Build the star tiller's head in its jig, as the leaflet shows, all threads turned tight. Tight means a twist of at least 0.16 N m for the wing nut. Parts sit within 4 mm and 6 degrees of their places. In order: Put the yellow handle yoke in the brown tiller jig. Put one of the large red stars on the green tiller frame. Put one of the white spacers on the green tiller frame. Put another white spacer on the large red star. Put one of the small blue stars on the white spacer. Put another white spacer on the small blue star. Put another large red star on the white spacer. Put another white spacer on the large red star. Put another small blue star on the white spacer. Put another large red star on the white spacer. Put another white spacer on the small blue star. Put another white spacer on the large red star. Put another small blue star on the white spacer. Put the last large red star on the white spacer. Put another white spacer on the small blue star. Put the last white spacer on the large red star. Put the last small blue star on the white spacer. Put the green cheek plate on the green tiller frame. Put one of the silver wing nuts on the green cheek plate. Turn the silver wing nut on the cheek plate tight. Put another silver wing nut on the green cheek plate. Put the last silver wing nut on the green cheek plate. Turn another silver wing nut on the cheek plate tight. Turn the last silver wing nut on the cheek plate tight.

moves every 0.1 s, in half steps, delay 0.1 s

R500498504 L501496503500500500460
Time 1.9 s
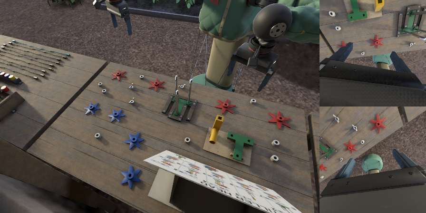C552 R445602452500600500430500571110e423565576 L570611361500600500430500571110e695573372

L496498498500498500460
L490502494500496500460
L480510481500490500460
L468520467500482500469
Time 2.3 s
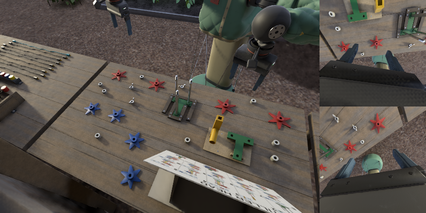C552 R445602452500600500430500571110e423565576 L568612358500600500427500568062e693573371

L454528453500478500500
L447532446498474499500
L448532446497474501500e433500479
R501496503 L454530453497476501500e442500483
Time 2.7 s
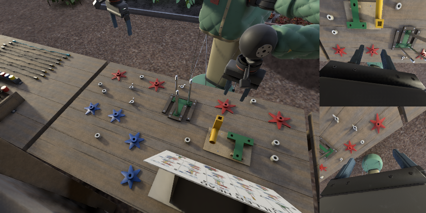C552 R445602452500600500430500571110e423565576 L557620347500600501415500553049e682574367

L464524461497480501500e448504485
L473522472499486502500e453506487
L480522479500490500500
L483524484500492500500
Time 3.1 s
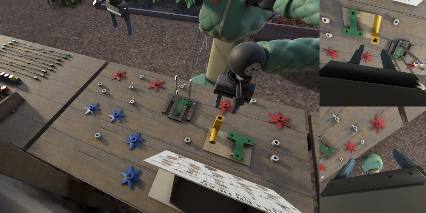C552 R445602452500600500430500571110e423565576 L551625339500600500410500543049e675575365

L487520490499494502500
L494514498
L499506502
L501500503498500499500
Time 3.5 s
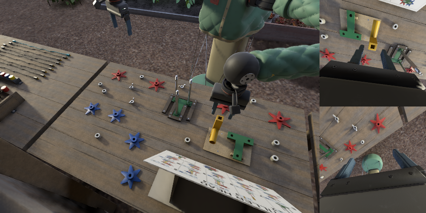C552 R445602452500600500430500571110e423565576 L549630338500600500409499541049e673576365

hold
hold
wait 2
L500494504
L501492507
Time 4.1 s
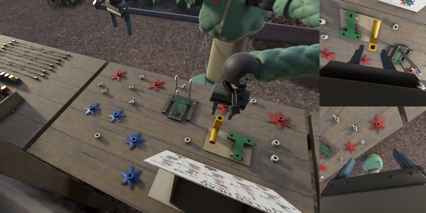C552 R445602452500600500430500571110e423565576 L549630338500600500409500540049e673576365

hold
hold
L499496502
hold
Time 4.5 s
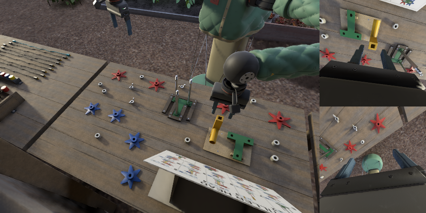C552 R445602452500600500430500571110e423565576 L549629338500600500409500540049e673576365

R497504503497500501460 L501500503
R495514502497502503460 L501508503500502500500
R487532501493506508460 L499522502500504500500
R477556497488510513460 L499536502500504500500
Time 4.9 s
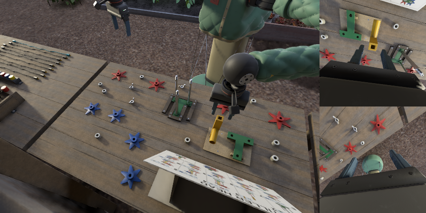C552 R444606452497600497431500572072e423567577 L549632338500600500409500542049e673577365

R469578496485512515475 L499540502
R463594496483514521500e495542513 L499534502
R458596496479516524500e496542516 L500524504
R460598497481516525500e496546509 L500514504
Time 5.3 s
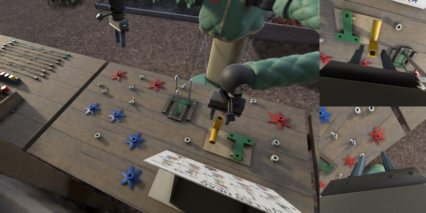C552 R436626450482597486439500579047e422575582 L549640338500600500410500543049e673580365

R460600497481516525500e497548501 L501506503500500500460
R458600496481516525500 L501502503500500500460
R460594497484514524500 L501500503500500500460
R466586499486514523500
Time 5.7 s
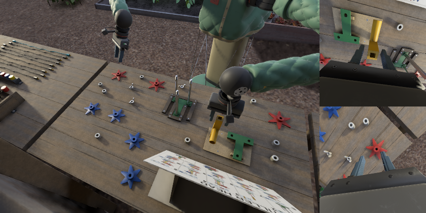C552 R427647449463590478449500586047e421584584 L549642338500600500410500543027e673580365

R472574499490512520500 L499496502500500500473
R478560500492508514500
R485550500494506510500 L501490503
R490544503 L501480503
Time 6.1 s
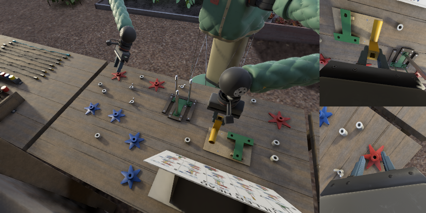C552 R422662448451584475455500589047e421592583 L549642338500600500410500543026e673580365

R497534503499502502500 L500462504e482484497
R501522503 L498442504
R501512503 L495430507
L488430513
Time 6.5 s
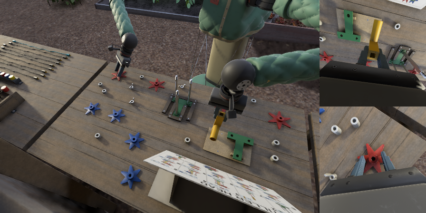C552 R422668448450583476456500590047e421595582 L548631338500600500410500543026e673576365

L474434526
L455430542
L441430554500498500500e430466491
L437430559
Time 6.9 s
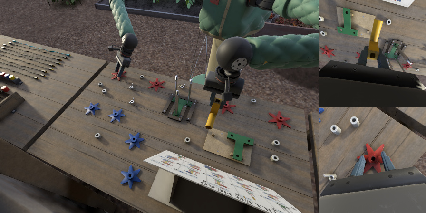C552 R422668448450583476456500590047e421595582 L540618346500600500409500542026e665571364

R501498503 L437430559
L440434557500498500500
L443434555
L446440552e433470501
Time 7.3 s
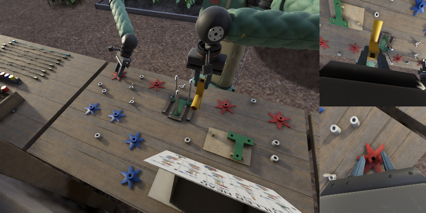C552 R422668448450583475456500590047e421595582 L526604358500600500409500541026e652564363

L457452543
L464460535
L472472527500498500500
L478482521
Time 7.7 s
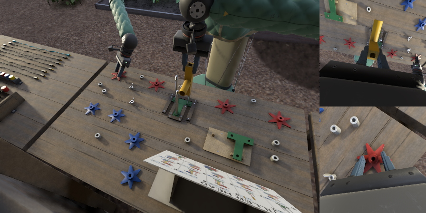C552 R422668448450583475456500590047e421595582 L518596365500600500408500540026e643559364

L487492516
L494500510
L498504504
L501502503
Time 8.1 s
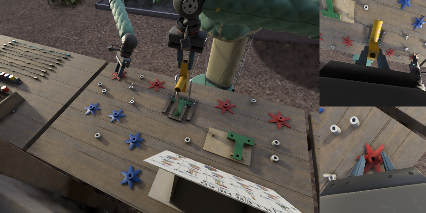C552 R422668448450583475456500590047e421595582 L515596367500600500408500540026e641559364

hold
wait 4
R503494503 L502496501
hold
L504496502
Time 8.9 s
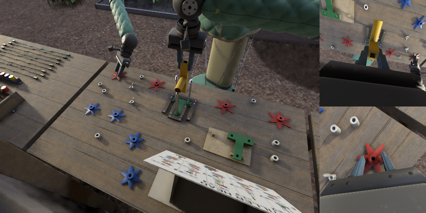C552 R422668448450583475456500590047e421595583 L515596367500600500408500540026e641559364

hold
hold
L493496506497500501500
L483496510
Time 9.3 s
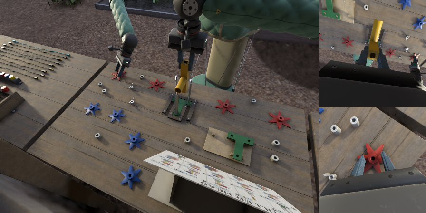C552 R422668448450583475456500590047e421595583 L515596367500600500408500540026e641559364

L475498514
L474500515500502500500e458498502
L482504512
R502496501499500502460 L493508506
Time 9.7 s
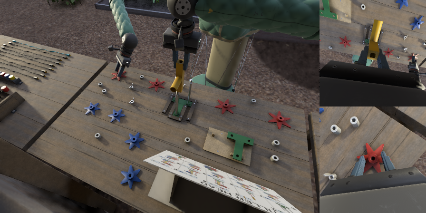C552 R422668448450583475456500590047e421595582 L510597370500600500409500541026e636558364

R502498501499500502460 L500514504499500502500
R502502501500500500460 L503518503
R502502501500500500469 L502528501
L502542501
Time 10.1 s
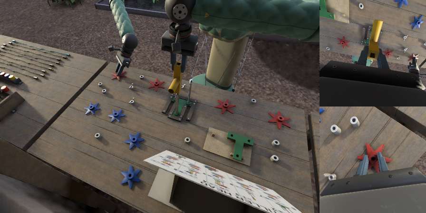C552 R422668448450583475456500590026e421595582 L510602370499600499409500541026e636561363

L502564501e489530495
R501500503 L502578501e489532495
R502490501 L502584501
R507478499501498498500 L502586501
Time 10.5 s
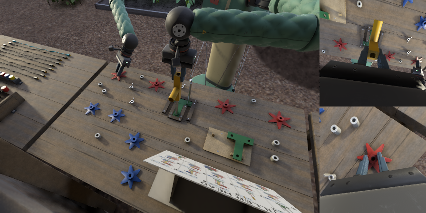C552 R422668448449583475456500590026e421595582 L510617370500600499409500541026e637568362

R524460488500494500500 L501578503
R542448476500488500500e499480470 L503566503
R565444462500482500500e500478459 L504550502
R577444454500478500500e500480446 L502536501
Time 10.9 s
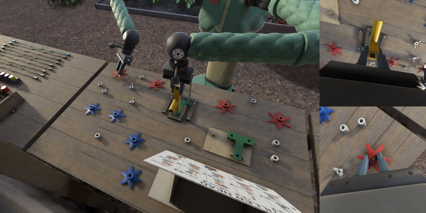C552 R428660444452583472450500587026e421590579 L510634370500600499409500541026e637574361

R586446449500478500500e505480440 L501526503e485514500
R583450450500478500500 L502514501500500500524
R587444447500476500500 L499500502
R588450449500476500500
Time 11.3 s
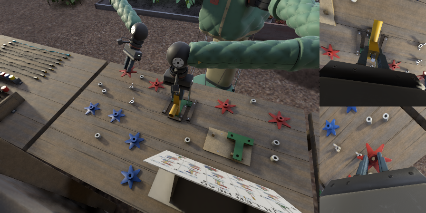C552 R446649433457583464436500577026e422585567 L510640370499600499409500541026e636576361

R584448448498476499500 L501496503
R586448449498476499500 L501494503
R583448450500476500500 L501486503
R585448451500476500500 L501474503
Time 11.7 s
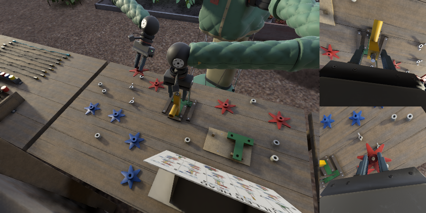C552 R465638421464583457423500564026e424580553 L510640370499600499409500541050e636576361

R584448452500476500500e520474430 L501454503
R585448451500476500500 L501436503
R586448449498476499500 L512436496498502499500
R585454451498476499500 L525450486496502500497
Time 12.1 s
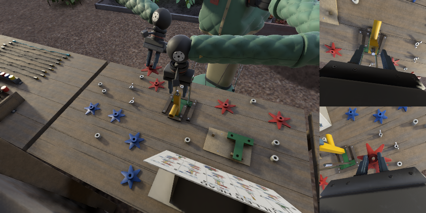C552 R484628410472583452413500549026e429574539 L510629369499600499409500541050e638572362

R590458448500476500500 L548470472492504503500e541494500
R590466448500478500500 L569488459489504506500e565500501
R592476449498476499500 L583498450489506506500e579512502
R589484452498476499500 L587506447487506505500e586518505
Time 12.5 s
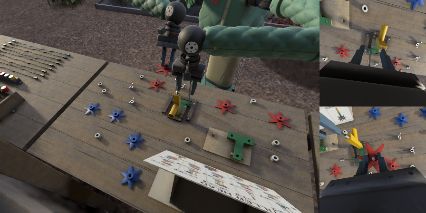C552 R504620398481583447406500533026e436570523 L522625362496600493410500544047e654571362

R576492456498480499500 L584514448486506507500e585520509
R565498462500484500500 L584522448486506507500e588524512
R551502471500488500500 L584528448487506505500e585526515
R541502480498490499500 L584532448487508505500e581526518
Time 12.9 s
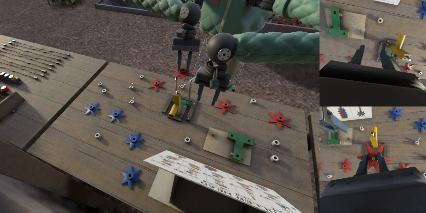C552 R519619388489583445402500519026e442570512 L541629350490598483412499548047e675575365

R529506488498492499500 L583534450486508507500
R521508491500494500500 L581536451486506507500
R513510495500496500500 L580538453486506507500
R505508498 L581538449486506507500
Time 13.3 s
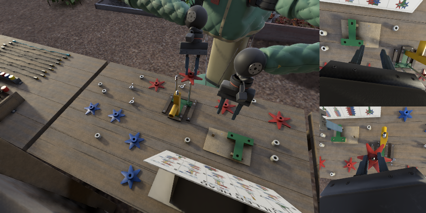C552 R526621385492583445401500514026e444572508 L559638338484595474415500553047e696581372

R501504503 L579536450488506508500
L581538449487506510500
L583538450487506510500
L583536450486506507500
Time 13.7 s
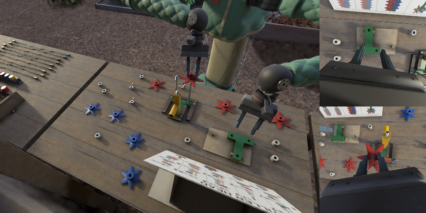C552 R526623384493583444401500513026e444573508 L577647326477591467417500556047e714586381

L578536452488506508500
L575536455488506508500
L571534458488506508500
L560530464491504507500
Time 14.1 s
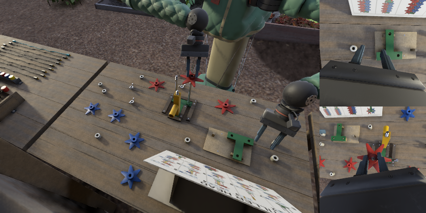C552 R526623384493583444401500513026e444573508 L594656315470586460420500560047e726588390

L548528472493504506500
L537528478494504504500
L521528487
L507530499
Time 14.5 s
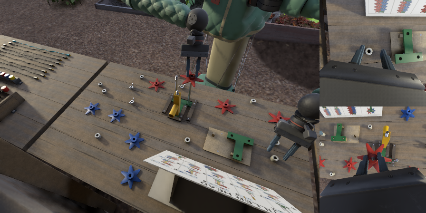C552 R526623384493583445401500513026e444573508 L604663309465583457422500563047e731589394

L501524503
L500514504
L498504504
hold
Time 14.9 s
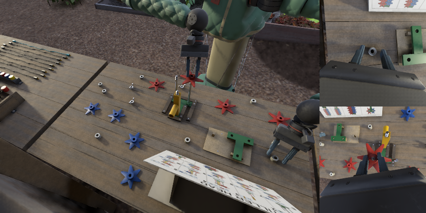C552 R526623384493583445401500513026e444573508 L604668309465583457422500563047e730589394

hold
L501496503
hold
R498496504
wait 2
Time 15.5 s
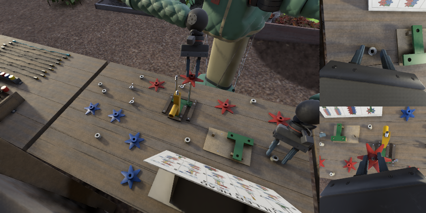C552 R526623385493583445401500513026e444573508 L604668309465583457422500563047e730589394

hold
R499502502 L499498502499500502460
R499510502 L500500500499500502460
R499518502 L500500500500500500460
R499530502 L499496502500500500474
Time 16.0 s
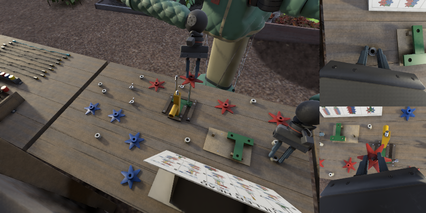C552 R526625384492583444401500513026e444574508 L604669309465583457422500563022e730589393

R499550502
R501570503
R500586504 L498486504
R500598504 L497474507
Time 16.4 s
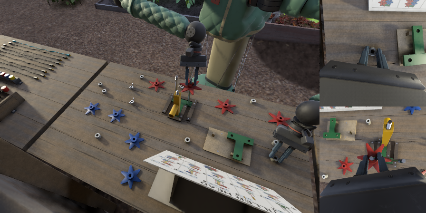C552 R526641384492583445401500514026e444583507 L604668309465583457422500563022e730589394

R501592503 L484462519
R500578504 L465454533
R500564504 L445450549
R499550502 L435450560
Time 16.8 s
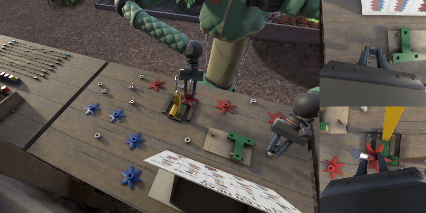C552 R526659384493583444401500513026e444594507 L597659315465583456422500563022e729589392

R499530502 L431452563
R501516503500500500520e506514492 L428452566e454492464
R501506503e506510492 L428454566e451486462
L427452567e447486461
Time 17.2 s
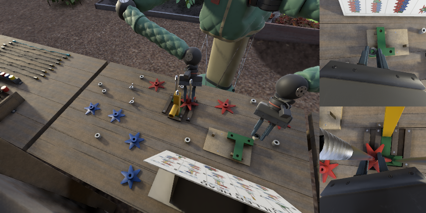C552 R526665384493583444401500513029e445597506 L582650328465583456422500563022e722587387

L429452568e441490461
L430454564e441494461
R500488504 L428454566500500500500e434492460
R502478512 L430456564e432488461
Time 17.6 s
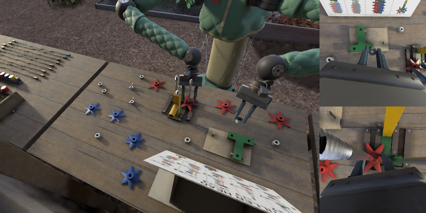C552 R526664384493583445401500513046e445596506 L566640342465583456422500563022e711585379

R505470530 L428454566e425484461
R503470551 L427454567e423480462
R486474566 L427452567
R465482570 L430454566
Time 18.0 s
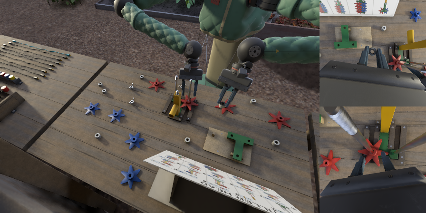C552 R525659393493583444401500513046e441593512 L550631356465583456422500562022e695580372

R440490568 L427458567
R420498563 L428462566
R410502562 L424466568e401476472
R410502561500502500500 L424470568e392474478
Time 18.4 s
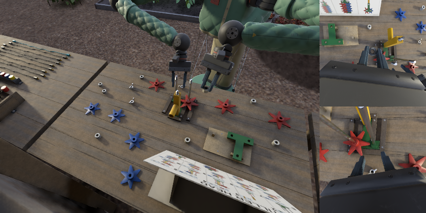C552 R509658407493583444401500513046e431592532 L534623370465583456422500563022e676576366

R410502561 L425476567e391480481
R410502561 L430484564e400488485
R410500561 L440490557e409490491
R410502561 L447494550
